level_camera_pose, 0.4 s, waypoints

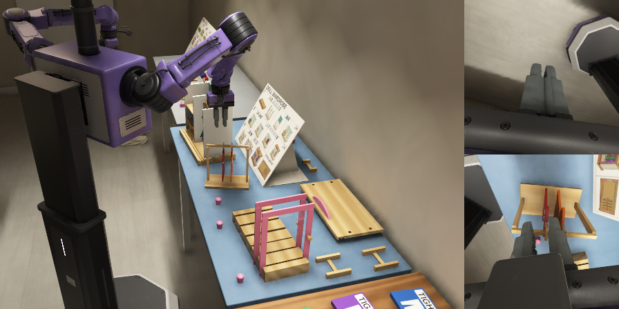R -39 723 1543, 0 100 -1, 98 0 22, 20. L -509 614 1883, 0 100 0, 42 0 -91, 4. Base. Camera 962, 0 49 87, 100 -1 0
R490681636500600499598500522020 L373653721500600500542500409004 B500500500

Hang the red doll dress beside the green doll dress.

R493689629500600499600500494020 L373653721500600500542500409007
